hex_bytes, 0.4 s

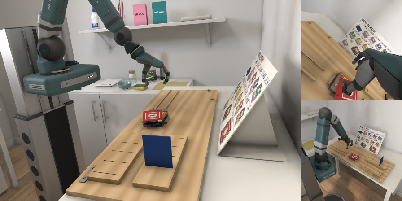R 2 248 980, 2 100 4, 97 -1 -25, 40, tips 15 9 117, 15 84 117, 6 44 74. Base. Camera 414, -3 31 95, 100 9 0

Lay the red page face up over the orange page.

66077BA0E7A85E25D49467F28067EB8017FA7F0800800800800800800
